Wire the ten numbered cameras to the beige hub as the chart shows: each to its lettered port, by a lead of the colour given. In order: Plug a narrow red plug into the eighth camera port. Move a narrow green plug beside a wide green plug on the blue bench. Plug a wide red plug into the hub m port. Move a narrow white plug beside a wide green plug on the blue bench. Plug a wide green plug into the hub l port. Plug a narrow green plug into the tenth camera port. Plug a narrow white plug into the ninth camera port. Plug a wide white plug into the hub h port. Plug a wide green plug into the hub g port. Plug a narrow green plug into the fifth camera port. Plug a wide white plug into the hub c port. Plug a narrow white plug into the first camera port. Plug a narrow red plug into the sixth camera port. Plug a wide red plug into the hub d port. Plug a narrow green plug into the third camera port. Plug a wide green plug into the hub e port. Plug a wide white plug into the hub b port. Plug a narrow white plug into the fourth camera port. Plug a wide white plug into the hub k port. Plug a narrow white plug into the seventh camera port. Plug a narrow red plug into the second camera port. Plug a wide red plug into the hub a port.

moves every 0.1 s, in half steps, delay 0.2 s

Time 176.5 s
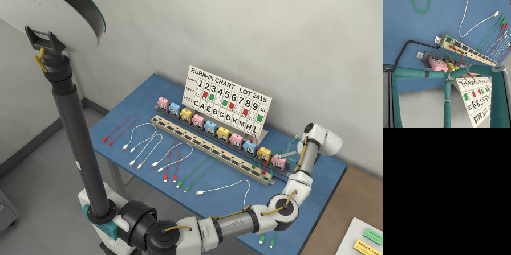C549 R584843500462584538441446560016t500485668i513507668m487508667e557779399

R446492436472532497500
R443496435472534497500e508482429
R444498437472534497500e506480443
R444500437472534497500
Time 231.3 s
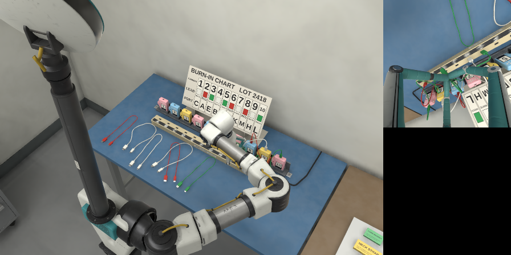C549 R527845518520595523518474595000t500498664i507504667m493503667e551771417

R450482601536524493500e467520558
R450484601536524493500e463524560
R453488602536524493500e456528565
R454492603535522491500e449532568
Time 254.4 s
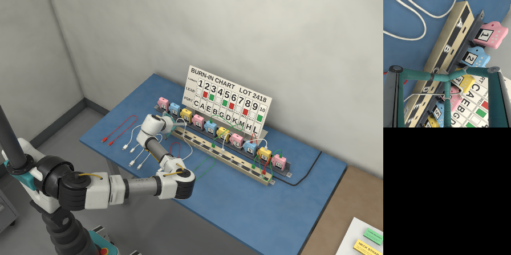C549 R467868578534572560545431557000t500498664i506505667m492505667e475807450

R498498501t500499500i493495496m506496496
R497496499t500493503i501499499m500499499
R497496499t500488503i506502500m496502500
R497496497t500489503i506504501m495503501
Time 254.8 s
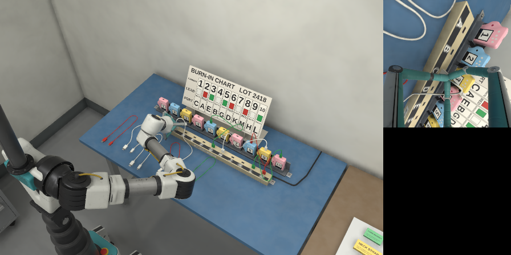C549 R467868578534572560546432557002t500495665i507504667m492504666e475806450

R496494495i506504501
R492484491t500499501i502501501e506488493
R486474482
R479456468
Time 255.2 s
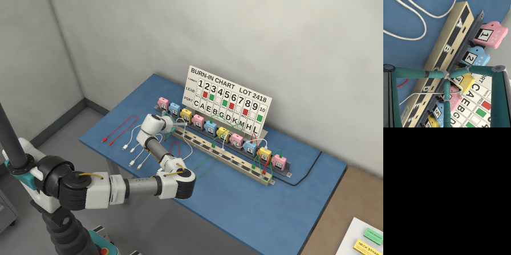C549 R467867577534572560545431557016t500485668i513507668m488507667e475806449

R471446454498500501500i499500500
R469440444488504507500
R465444441477506517500
R469454439469508524500e517442499
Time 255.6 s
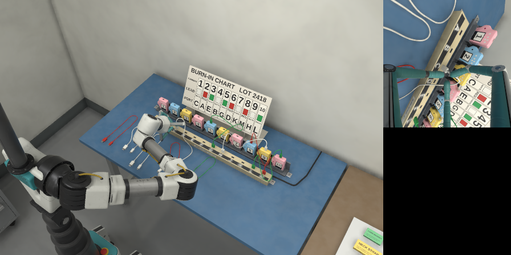C549 R463859570533574559547433558016t500486668i512507668m487507667e478802446

R471462434466506526500
R475470428464506527500
R478476425464508527500
R482482425465508529500
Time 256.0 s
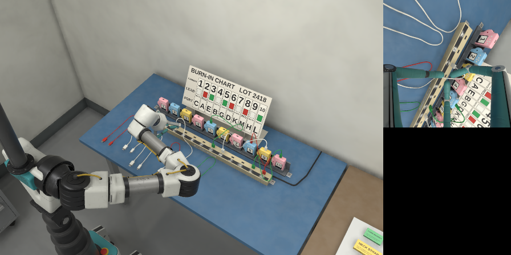C549 R457853555522589539559456567016t500486668i512507668m487507667e480793445

R486490423466508528500
R488496422466508526500
R488504422466508526500
R491514425464508527500
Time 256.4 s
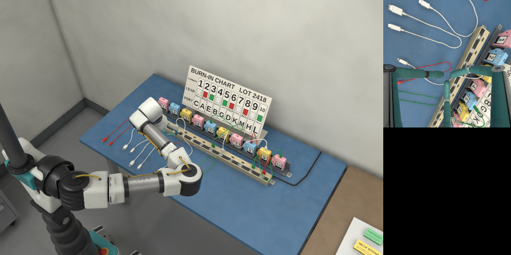C549 R454852542509597522567478571016t500486668i512507668m487507667e482788442

R493522429466508526500e504492485
R495532434466506528500
R496542441466506528500
R497552449466508526500
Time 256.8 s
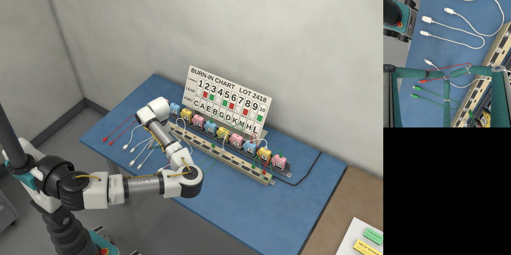C549 R452856528494600501572504569016t500486668i512507668m487507667e483786439

R498560460467508525500
R497564473472506521500
R497562484480504515500
R497540493490502507500
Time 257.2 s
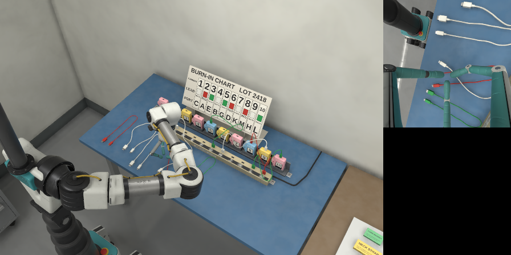C549 R451867519477596482572529563016t500486668i512507668m487507667e482790441

R497518497
hold
hold
hold
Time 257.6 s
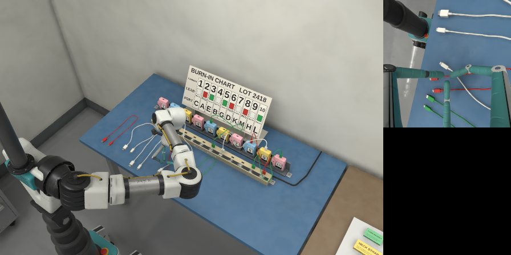C549 R450872517474594478572534561016t500486668i512507668m487507667e481793443

R498506495510500487500
R496512491520500476500
R494518487526498469500
R495518489529498467500
R496520491529498467500e503506448
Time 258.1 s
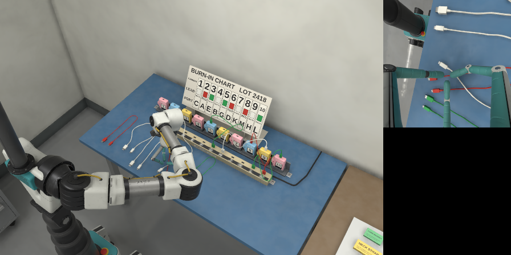C549 R451874517483597485574523563016t500486668i512507668m487507667e482793437

R494520492529498467500e502508451
R495520493529498467500
R493522494526498469500
R494522496517498479500
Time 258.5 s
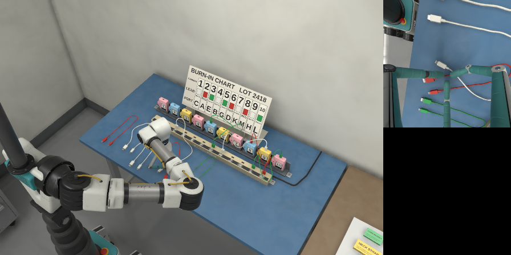C549 R452879517505600505575493566016t500486668i512507668m487507667e482795429

R495520498
R493512505
R490506511502500499500
R483500516
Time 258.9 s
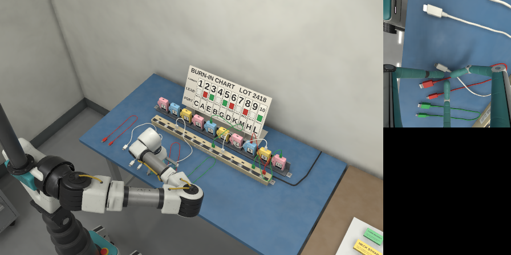C549 R452882517514598512573481565016t500486668i512507668m487507667e481798427

R480498520
R478498520
R482496519
R487490510
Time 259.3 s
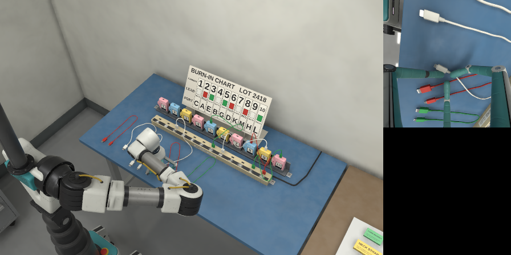C549 R450883520514598513573481565016t500486668i512507668m487507667e481800431

R495484502
R499484498
R499490498
hold
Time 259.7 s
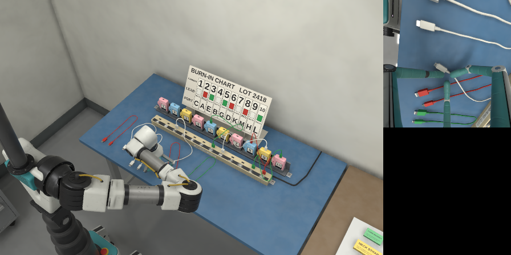C549 R448881521514598513573481565016t500486668i512507668m487507667e481800432

hold
R499492503490500511500
R500484504479500522500
R501478508472500532500
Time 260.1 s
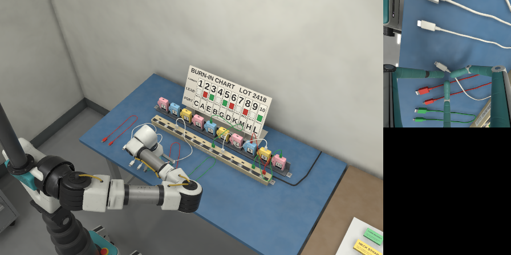C549 R448881521514598512573481565016t500486668i512507668m487507667e481799433

R500478509471500533500e502472539
R499478507471500533500
R500476509471500533500
R499476507471500533500
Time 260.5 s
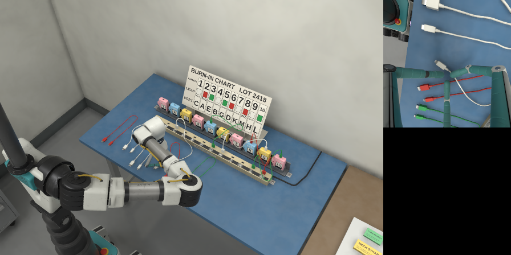C549 R448877522494600494575509566016t500486668i512507668m487507667e481795439

R500476509474500531500
R498482505483500521500
R497490503491500510500
hold
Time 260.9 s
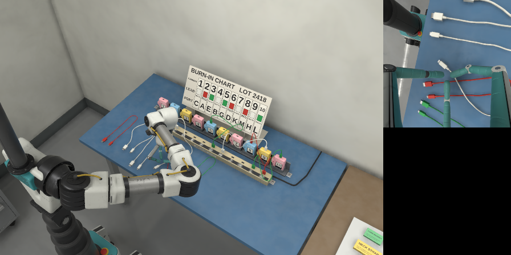C549 R447873522475594479571533563016t500486668i512507668m487507667e479794447

R497498499
hold
hold
Rt500501502
hold
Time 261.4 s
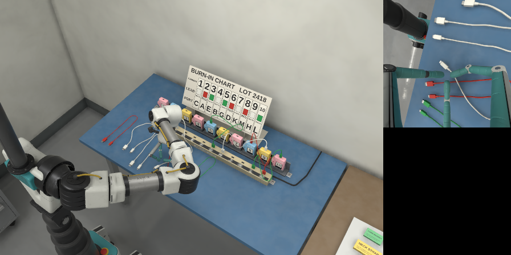C549 R446873522474594477570534562016t500486668i512507668m487507667e479794448

Rt500492503
Rt500492503
Rt500492503
Rt500492503
Rt500492503
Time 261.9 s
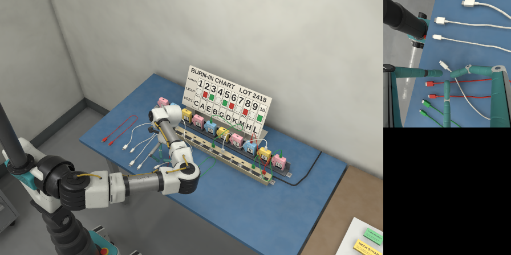C549 R446873522474594477570534562021t500478672i512507668m487507667e479794448

Rt500491503
Rt500491502
Rt500493502
Rt500495502
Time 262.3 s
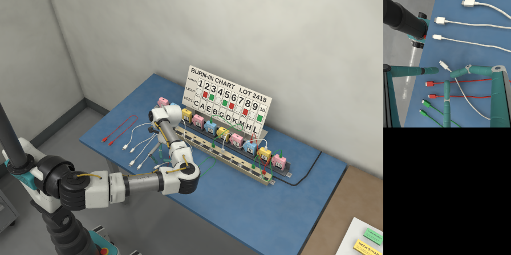C549 R446873522474594477570534562027t500468676i512507668m487507667e479794448

Rt500497502
Rt500497502
R495500498500502500500t500497502
R484516494500510500500t500497502
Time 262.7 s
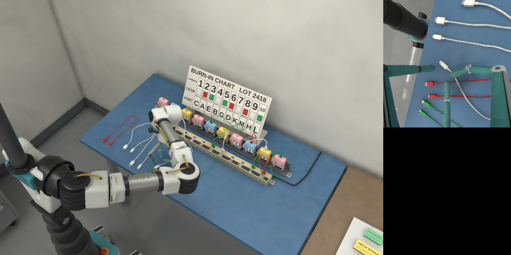C549 R446873522474594477570534562032t500461679i512507668m487507667e479794448

R475534487500520500500t500497502
R474544485499522498500t500497502
R481540491499520498500t500496502
R489530496t500496502
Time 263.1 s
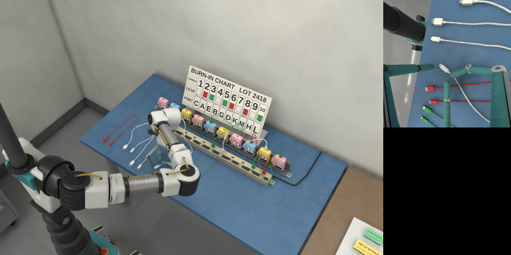C549 R443878520472594479576534556035t500457681i512507668m487507667e479796446

R495522498500506500500t500496502
Rt500496502
R497504499t500496502
Rt500496502
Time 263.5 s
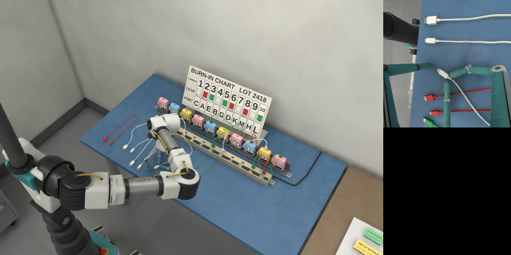C549 R442883520472594481579534551038t500451684i512506667m487507667e479799445

R497502497500500500500t500496502
Rt500496502
Rt500518493i498499501m502500501
R497502499t500522486i496498501m504498501
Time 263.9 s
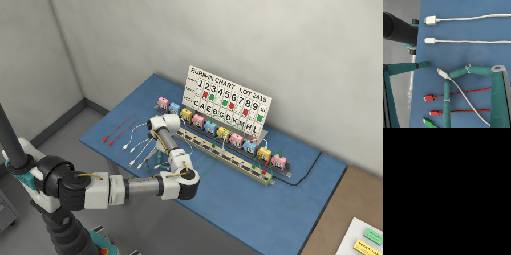C549 R442883520472594481579534551042t500446687i512506667m487507667e479799445

R497500499t500518486
R498500501t500507489i496498501m504498501
R500500500t500505494i496498501m504498501
Rt500505496i496498500m504498500
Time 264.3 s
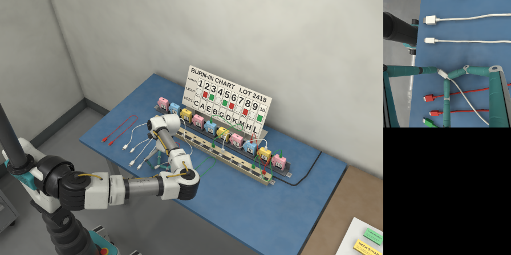C549 R442883520472594481579534551020t500469671i508504667m491504667e479799445

R500502500t500504499i500501500m500501500
Rt500505500m500502500
Rt500505500i500502500
R500496500t500505500
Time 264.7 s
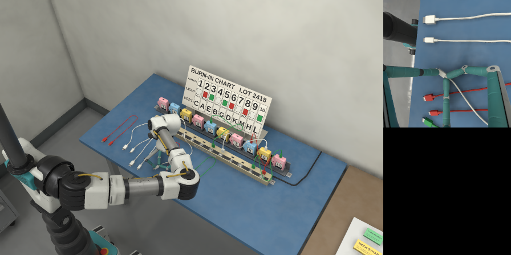C549 R443883520472594481579534551013t500476668i507502667m492502667e479799445

R500490500t500505500
R501478502t500505500
R501468502t500505500
R502456504t500505500
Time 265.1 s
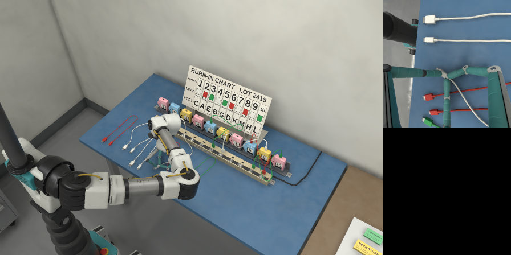C549 R443882521472594481579534551011t500482668i507504668m492504668e479798445

R503448503t500505500e508472499
R507446506t500505500
R510450509t500505500
R507466506t500505500
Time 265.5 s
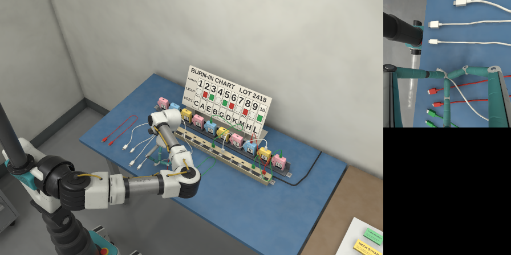C549 R444874521472594481579534551006t500488667i507504668m492504668e480794445

R503482503t500505500
Rt500505500
Rt500501499i498499499m502499499
Rt500502498i494497497m506497497
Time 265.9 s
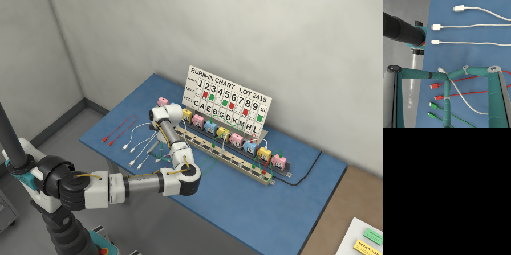C549 R445870522472594481579534551002t500495668i507504668m492505668e480792445

Rt500505495i491495494m509495494
Rt500507495i489494493m511494493
Rm510495494
R497492503502500499500
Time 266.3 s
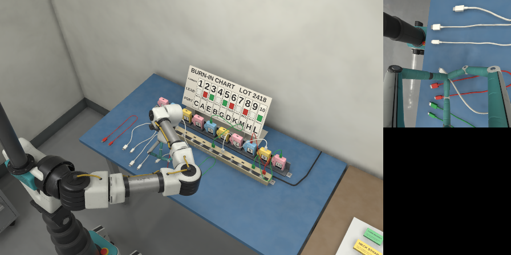C549 R446870522472594481579534551000t500496665i507503667m493503667e480792445

R500468520510496489500t500505498
R502440539519492479500
R499426562527490471500
R494428577528488470500
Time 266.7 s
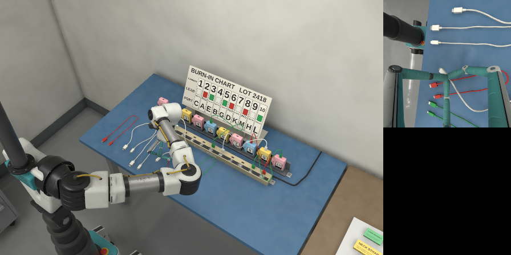C549 R447864527479597487579524556000t500497665i507503668m493503667e481790446

R492440586528488470500
R492448591528488470500
R491454594528488470500
R488458597528488470500e483484551
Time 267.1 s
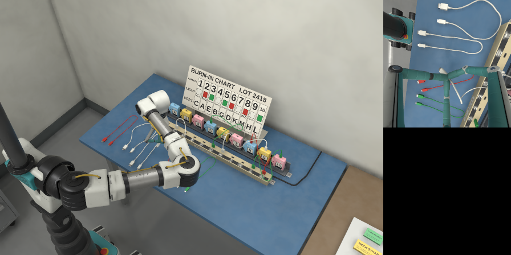C549 R447853544498600504577499564000t500497665i507503668m493503667e479786453

R489464599528488470500e481486552
R490468601530488469500
R490472601531488471500
R490474603530490469500
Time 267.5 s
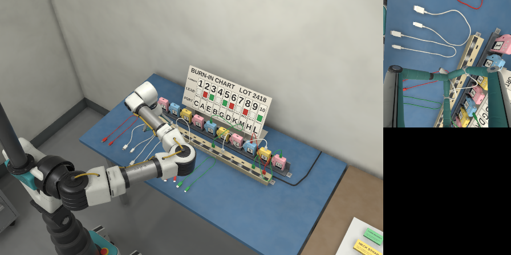C549 R447847563515597521570474567000t500497665i507503668m493503667e476783464

R491476604530490469500
R491480604528488470500
R493484604528488470500e470506546
R495490603530488469500e469510544
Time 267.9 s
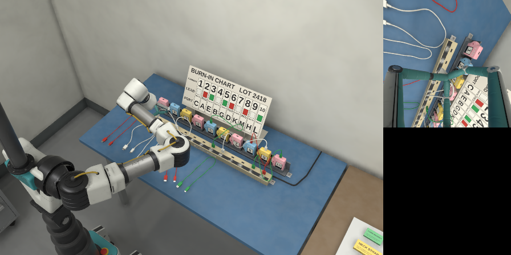C549 R447843583530587539559451565000t500497665i507503667m493503667e470784474

R498494604530488469500e467518543
R499502603529488472500e466524541
R506514602524490476500e461528541
R509526594520492480500e460530539
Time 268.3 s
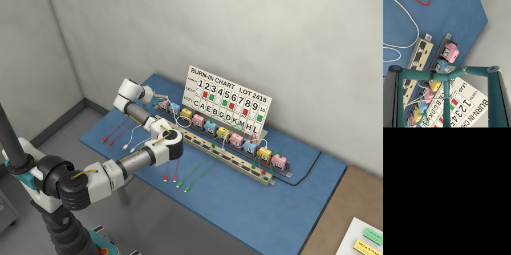C549 R447841600540575553546434559000t500497665i507503667m493503667e464786482

R512538571
R512540547
R510528522504498498500
hold
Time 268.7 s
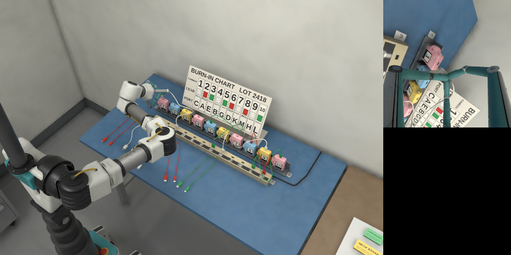C549 R450848616544566560538425555000t500497665i507503667m493503667e457791489

hold
hold
hold
hold
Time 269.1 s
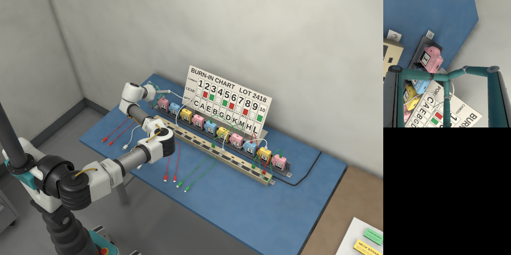C549 R450849616544566561537425554000t500497665i507503667m493503667e457792489

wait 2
R498502501497500499500
R501506502493500499500
R499508503
R498508501
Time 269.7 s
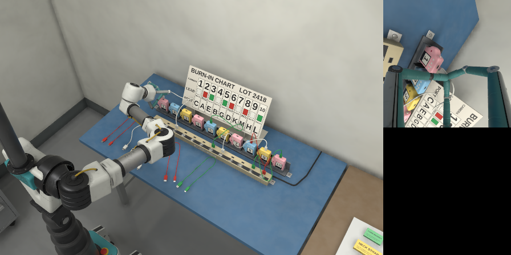C549 R451850616544567560537426556000t500497665i507503667m493503667e456792489

R496506500499500498500
hold
hold
hold
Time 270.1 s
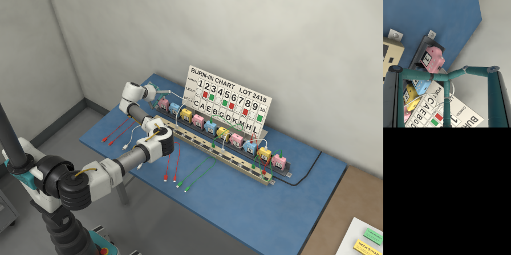C549 R451850616544567559536426557000t500497665i507503667m493504667e455792490

R497498499
R497494497
R494494496
R493494494
R493496494
R494498496
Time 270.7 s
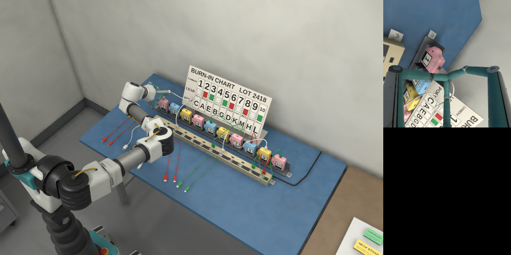C549 R450850616544567559536426557000t500497665i507503668m493503667e456792490

R496504500
R497506499
R497508499
hold
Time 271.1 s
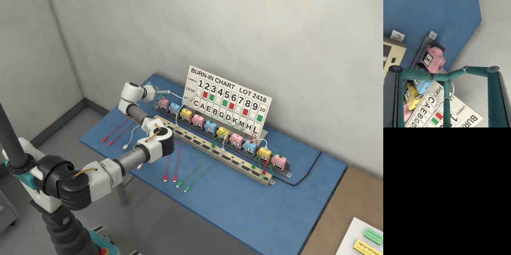C549 R450850616544567559536426557000t500497665i507503668m493503667e456793490

hold
hold
R497510499
R497516499
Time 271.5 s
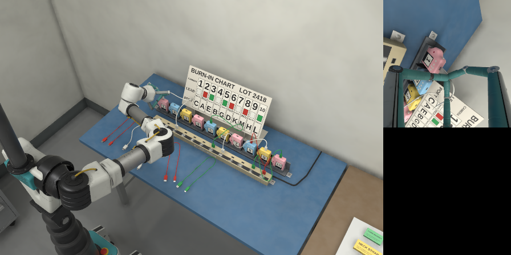C549 R450851616544567559536426557000t500497665i507504667m493504667e456793490

R497522499e496506502
R497526497
R498528496
R498530496
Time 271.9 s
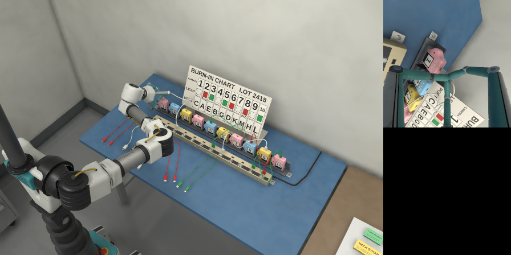C549 R450852616544567560536426556000t500499664i507505667m493505667e455793490

hold
R502526499
hold
hold
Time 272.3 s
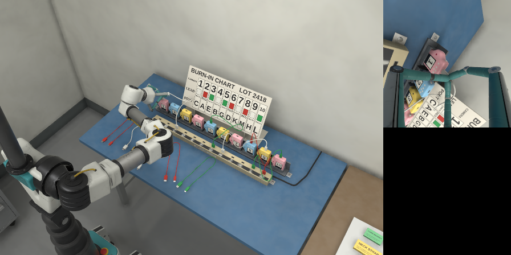C549 R450853615544567560536426556000t500499663i507506667m493506667e455794490

R500508500t500501500i491493495m509493495
R500498500t500495502i497496498m503496498
R498496501t500489504i503500500m497500500
Rt500487504i506502501m495502501
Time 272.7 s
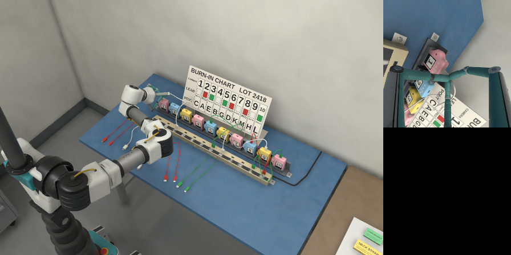C549 R450853615544567559536426557000t500498664i507505667m493505667e455794490

R495496498i506503501m494503501
R494492496
R491484489i501501500m499501500
R485476480
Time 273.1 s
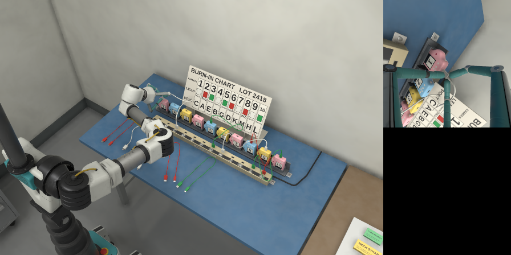C549 R450853615544567559536426557016t500486668i513507667m488507668e455794490

R475460467
R464450453497500499500e521474484
R460452428486496504500e531464476
R461464406475492509500e539456465
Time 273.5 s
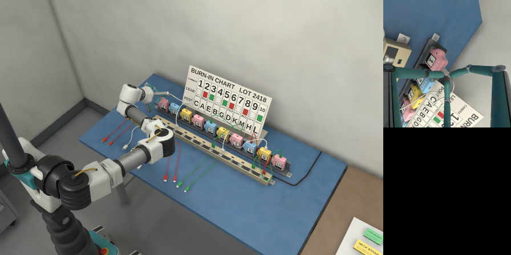C549 R447848611544567559536426557017t500485668i513507667m487508668e458791487

R476480390467490514500
R490488382463488516500
R503496383462488517500
R512500383462488517500
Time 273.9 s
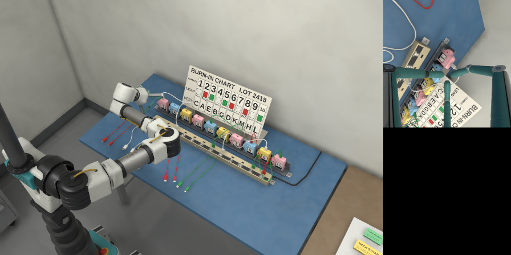C549 R441843594538577551537437568017t500485668i513507667m487508668e466784480

R519504385461488515500e542472436
R526506386461488515500e539472435
R529508387461488515500e535476435
R532512388462488517500e532482434
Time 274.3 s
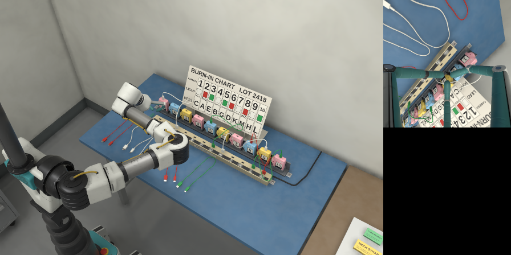C549 R443844572526590535536457583017t500485668i513507667m487508668e474780468

R534516389463488516500e526488436
R536518393463488516500e524490439
R538522394463488514500
R539526395461488515500
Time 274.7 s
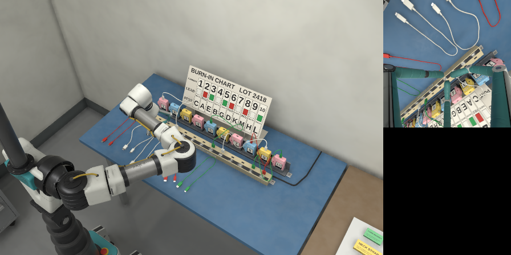C549 R449848548514598513531483593017t500485668i513507667m487508668e479777456

R542532396461488515500
R543536398463488516500
R542544401463488516500
R541550405463488516500
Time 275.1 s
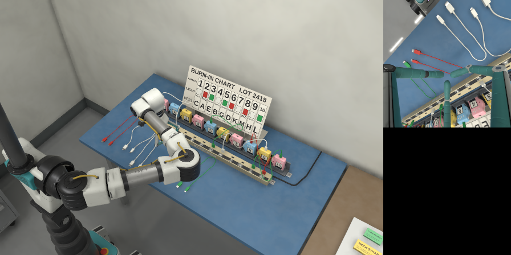C549 R456853531506600494525505597017t500485668i513507667m487508668e482777447

R539562415463488514500e501518488
R532572429464488513500
R522572451475492509500
R511562471
